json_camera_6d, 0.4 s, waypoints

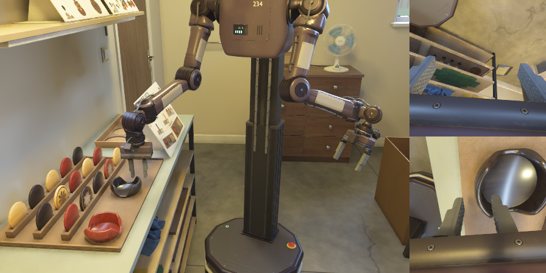R -246 140 1324, 2 93 37, -100 1 3, 36. L 567 102 1409, -41 90 17, 37 34 -86, 110. Base. Camera 696, -2 -93 -37
{"right": {"position": [-0.246, 0.140, 1.324], "rotation": [-0.021, 0.372, -0.928, -1.000, 0.013, 0.028], "gripper": 0.036}, "left": {"position": [0.567, 0.102, 1.409], "rotation": [0.834, 0.286, 0.472, 0.374, 0.337, -0.864], "gripper": 0.110}, "base": [0.000, 0.000, 0.000]}

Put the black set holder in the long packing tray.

{"right": {"position": [-0.245, 0.179, 1.339], "rotation": [-0.009, 0.367, -0.930, -1.000, 0.015, 0.016], "gripper": 0.000}, "left": {"position": [0.567, 0.102, 1.409], "rotation": [0.833, 0.284, 0.475, 0.377, 0.338, -0.863], "gripper": 0.110}, "base": [0.000, 0.000, 0.000]}
